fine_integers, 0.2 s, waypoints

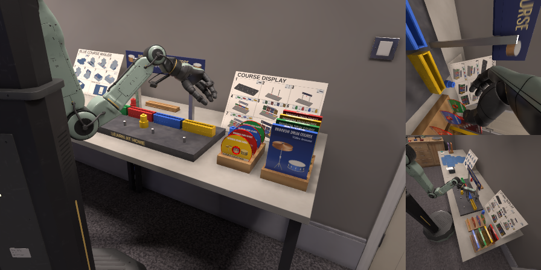R 337 -478 195, -34 -67 -66, 88 -47 3, 49, tips 20 22 149, 31 89 150, 8 90 150, -14 48 79. Base. Camera -652 -425 485, 91 -4 -41, -2 -100 4
33739,-47838,19482,21687,12793,-9558,4873,1960,2198,14856,3099,8941,14986,771,9021,14972,-1360,4842,7949,0,0,0

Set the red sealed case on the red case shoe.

31802,-53758,20286,22015,12911,-9378,4875,1973,2206,14858,3097,8918,14964,766,9025,14945,-1363,4831,7884,-11,2,1
